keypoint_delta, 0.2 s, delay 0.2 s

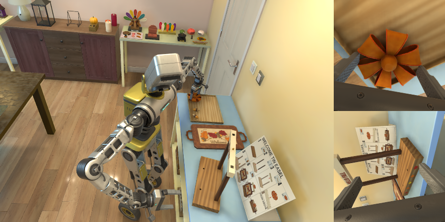R 144 1074 545, 95 23 19, -21 97 -16, 110. L 373 1186 1597, 0 100 -1, -67 0 -74, 110. Base. Camera 1233, 6 66 75, 100 -10 0

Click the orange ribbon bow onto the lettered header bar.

R500500500 L500512500500500501500499501 B500500500
